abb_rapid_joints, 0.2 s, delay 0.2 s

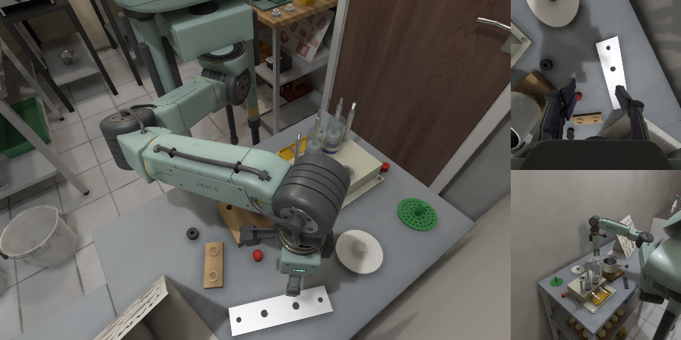R joints 59 106 -77 86 105 -106 -23, 741 -131 109, -3 -2 -100, 81 -58 -1, 66. Torso joints 596. Base. Camera 868 -249 609, -56 27 -78, 50 86 -6
MoveAbsJ [58.6,105.8,-76.8,86.0,105.2,-106.1,-23.3], vmax, fine, tool0;
g_MoveTo 66.1;
Set_torso [595.9];
Set_base [0.0,0.0,0.0];

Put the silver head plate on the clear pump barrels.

MoveAbsJ [59.4,102.6,-82.3,81.3,101.1,-99.5,-48.0], vmax, fine, tool0;
Set_torso [595.0];
Set_base [0.0,-0.1,0.0];
